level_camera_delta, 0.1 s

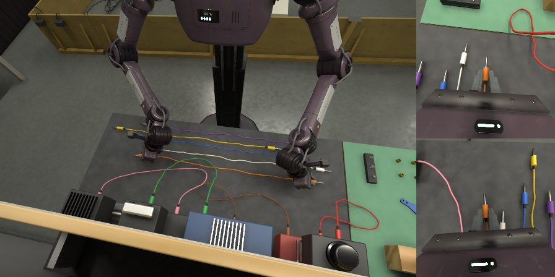R -336 848 366, -57 82 1, 2 0 100, 13. L 326 847 238, 57 82 -10, -17 0 -99, 13. Base. Camera 1731, -7 89 45, 100 7 0

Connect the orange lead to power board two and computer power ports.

R500473500500500500487 L500473500500500500487 B500500500
